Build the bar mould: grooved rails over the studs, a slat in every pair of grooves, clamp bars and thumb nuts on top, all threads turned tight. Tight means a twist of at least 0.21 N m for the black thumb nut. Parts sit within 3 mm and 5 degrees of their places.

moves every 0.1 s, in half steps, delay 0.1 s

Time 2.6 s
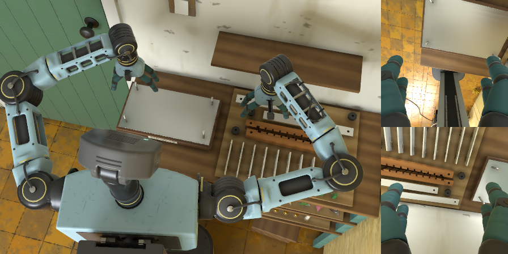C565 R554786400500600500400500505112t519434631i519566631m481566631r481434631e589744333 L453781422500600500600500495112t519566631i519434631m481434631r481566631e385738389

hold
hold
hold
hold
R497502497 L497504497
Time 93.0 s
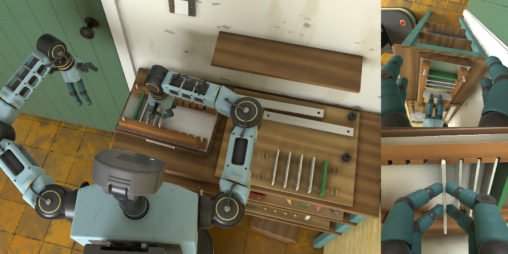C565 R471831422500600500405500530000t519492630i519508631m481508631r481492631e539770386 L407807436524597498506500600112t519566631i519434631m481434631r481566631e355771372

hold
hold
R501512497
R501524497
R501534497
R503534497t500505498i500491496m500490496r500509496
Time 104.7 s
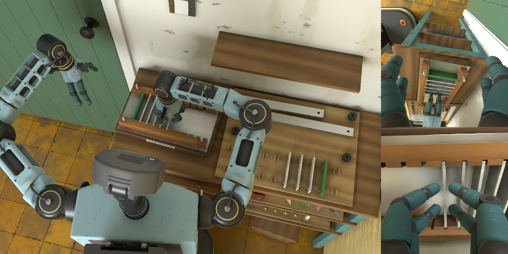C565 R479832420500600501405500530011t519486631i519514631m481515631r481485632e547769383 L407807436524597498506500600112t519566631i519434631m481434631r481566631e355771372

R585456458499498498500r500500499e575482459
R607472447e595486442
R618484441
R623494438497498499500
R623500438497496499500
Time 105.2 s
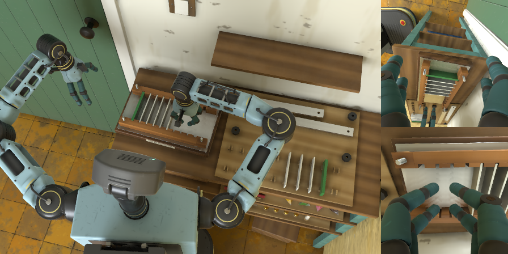C565 R495825412500600502404500529014t519485631i519515631m481515631r481485631e562767373 L407807436524597498506500600112t519566631i519434631m481434631r481566631e355771372

R623502438
R623504438
R623504438497498499500
R623504438
R623506438497498499500
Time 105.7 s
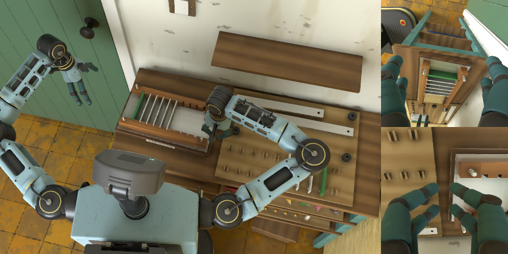C565 R522825399500600502404499527014t519485631i519515631m481515631r481485631e583772351 L407807436524597498506500600112t519566631i519434631m481434631r481566631e356771372

R623506438497498497500
R623506438497496497500
R623506438
R623508438
R623512438497498499500e489544388
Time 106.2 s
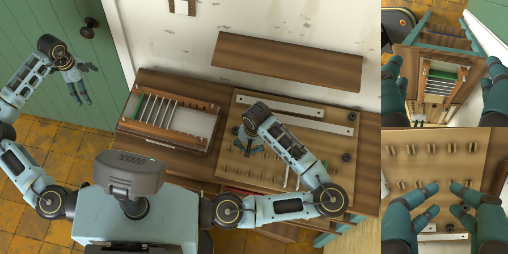C565 R551826385500600501403499525014t519485631i519515631m481515631r481485631e591783317 L407807436524597498506500600112t519566631i519434631m481434631r481566631e356771372

R621516438e483544394
R616524442497498499500e478540406
R601536449497498497500e478528425
R583544457
R553548470
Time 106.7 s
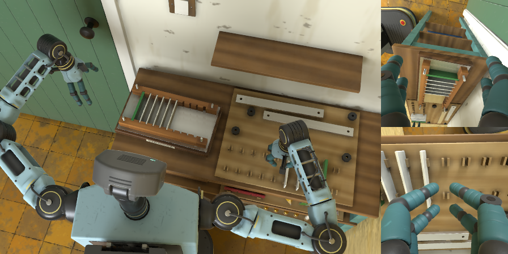C565 R573830374499600501403499524014t519485631i519515631m481515631r481485631e588790300 L407807436524597498506500600112t519566631i519434631m481434631r481566631e356771372

R530544482
R510530493
hold
hold
hold
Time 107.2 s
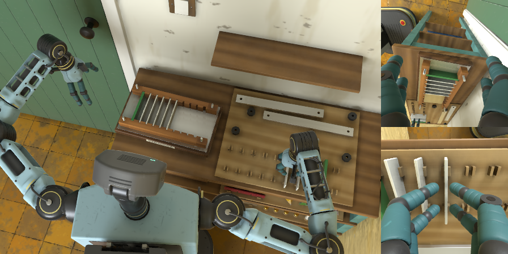C565 R581839370501600500403501523014t519485631i519515631m481515631r481485631e586791294 L407807436524597498506500600112t519566631i519434631m481434631r481566631e356771373

hold
hold
hold
R497498499
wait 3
R497508499
R497516499
R495524497
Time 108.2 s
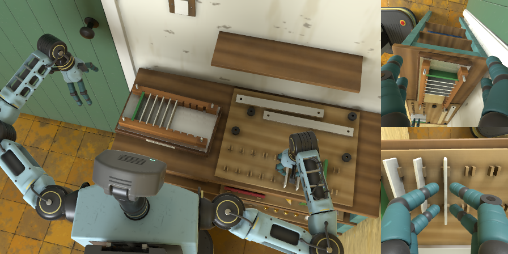C565 R580840370501600500403501523014t519485631i519515631m481515631r481485631e586791294 L407807436524597498506500600112t519566631i519434631m481434631r481566631e356771373

R497524497t500504500i500495500m500494499r500504500
R497518497500498500500
Rt500504500m500495500r500504500
Rt500504500i500495500m500496500r500504500
R499500498t500504500i500495500m500496500r500504500
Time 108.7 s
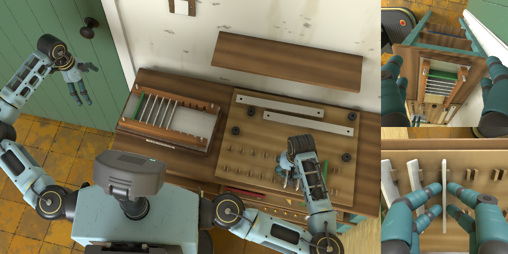C565 R580843370501600499403501522004t519490631i519510631m481509631r481489631e585790294 L407807436524597498506500600112t519566631i519434631m481434631r481566631e356771373

Rt500504500i500495500m500495500r500504500
R499498498t500501499i500497498m500497498r500503498
R499482498t500504498i500492496m500492496r500507497
R497464499t500507496i500487493m500488493r500512494e501504504
R492442502t500508496m500488494e504508511
R480432509m500489495e509504520
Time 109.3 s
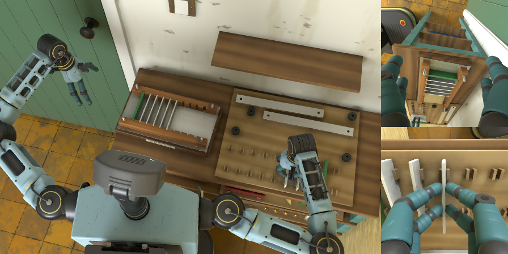C565 R580841370501600500403501522001t519491631i519508631m481507630r481491631e585790294 L407807436524597498506500600112t519566631i519434631m481434631r481566631e356771373

R452432522500502500500t500507497
R422440538
R397454552
R380464559501502502500
R375474561
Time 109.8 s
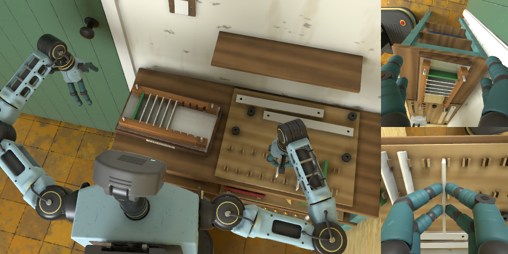C565 R566827377501600500403501523000t519491630i519507631m481507630r481491630e590786309 L407807436524597498506500600112t519566631i519434631m481434631r481566631e356771373

R371480562501502502500
R371482562501502502500
R369484563
R369486563501502504500e463448640
R369486563e449448636
